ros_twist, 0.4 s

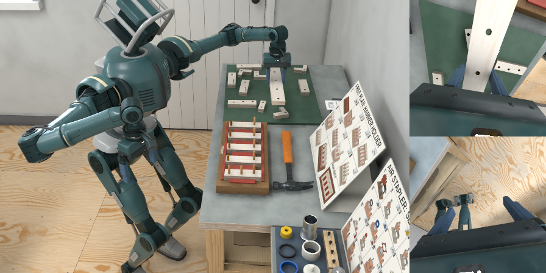R 344 -338 1042, 0 0 -100, 0 -100 0, 110. L 386 455 1010, 0 1 -100, -85 -53 -1, 52. Base. Camera 1162 -1087 1899, -50 66 -56, 81 59 -3

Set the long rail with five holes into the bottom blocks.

right_twist: {linear: {x: 0.000, y: 0.000, z: 0.000}, angular: {x: 0.00, y: 0.00, z: 0.00}}
right_gripper: {position: 0.110}
left_twist: {linear: {x: 0.066, y: -0.227, z: 0.000}, angular: {x: 0.00, y: -0.02, z: -0.03}}
left_gripper: {position: 0.042}
cmd_vel: {linear: {x: 0.000, y: 0.000}, angular: {z: 0.000}}
